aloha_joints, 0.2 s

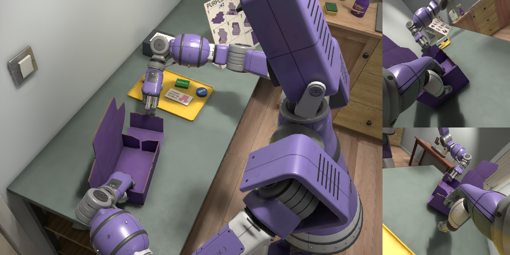R joints 72 41 -49 65 107 -85 -85, 507 -199 91, -2 18 -98, -13 98 18, 50, tips 15 16 124, 23 80 125, 6 80 125, -10 40 66. L joints 54 44 -43 88 99 -68 -70, 455 141 43, 3 -21 -98, -3 98 -21, 3, tips 18 -38 123, 24 -57 125, 7 -56 123, -10 -44 55. Torso joints 487. Base. Camera 154 612 994, 16 -64 -75, -94 -33 8
[0.937, 0.776, -0.754, 1.537, 1.729, -1.183, -1.224, 0.04, 0.018, -0.038, 0.123, 0.024, -0.057, 0.125, 0.007, -0.056, 0.123, -0.010, -0.044, 0.055, 1.255, 0.717, -0.863, 1.142, 1.866, -1.491, -1.476, 0.52, 0.015, 0.016, 0.124, 0.023, 0.080, 0.125, 0.006, 0.080, 0.125, -0.010, 0.040, 0.066, 0.487, 0.000, 0.000, 0.000]

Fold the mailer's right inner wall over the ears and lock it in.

[0.934, 0.759, -0.766, 1.501, 1.728, -1.190, -1.240, 0.00, 0.019, -0.065, 0.110, 0.021, -0.043, 0.119, 0.005, -0.047, 0.118, -0.010, -0.043, 0.056, 1.227, 0.687, -0.853, 1.185, 1.896, -1.448, -1.439, 0.60, 0.015, 0.011, 0.124, 0.023, 0.083, 0.125, 0.006, 0.084, 0.126, -0.011, 0.040, 0.066, 0.486, 0.000, 0.000, 0.000]
